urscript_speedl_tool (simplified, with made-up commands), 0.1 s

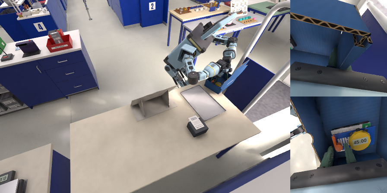R 677 1006 1046, -1 100 0, 61 1 -79, 30. L 855 1034 1106, 26 90 -35, 80 0 60, 9. Base. Camera 1065, -4 76 65, 100 5 0

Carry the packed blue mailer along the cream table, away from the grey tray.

right: speedl(in_tool([-0.017, -0.001, -0.213, -0.03, -0.02, -0.09]), a=5)
right: rq_move(185)
left: speedl(in_tool([0.000, 0.000, 0.000, 0.00, 0.00, 0.00]), a=5)
left: rq_move(240)
set_base([0.000, 0.000, 0.00])
